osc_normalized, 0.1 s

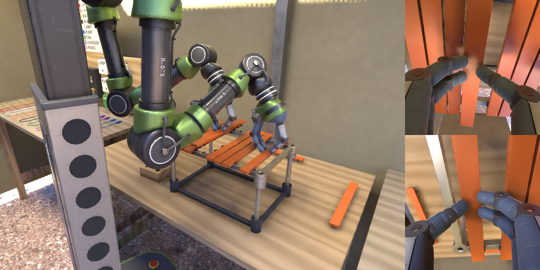R 383 -303 213, 1 0 -100, -27 96 -1, 11, tips 0 -13 143, 12 14 144, -12 14 145. L 335 -136 241, 0 0 -100, 27 -96 0, 10, tips 0 13 143, 12 -14 146, -12 -14 146. Base. Camera -196 -784 557, 53 76 -38, 81 -58 -1

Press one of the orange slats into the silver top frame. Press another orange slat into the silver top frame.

[0.000, 0.000, 0.000, 0.000, 0.000, 0.000, 1.00, 0.000, 0.000, 0.000, 0.000, 0.000, 0.000, 0.000, 0.000, 0.000, 0.000, 0.000, 0.000, 0.000, 0.000, 0.000, 1.00, 0.000, 0.000, 0.000, 0.000, 0.000, 0.000, 0.000, 0.000, 0.000, 0.000, 0.000, 0.000]
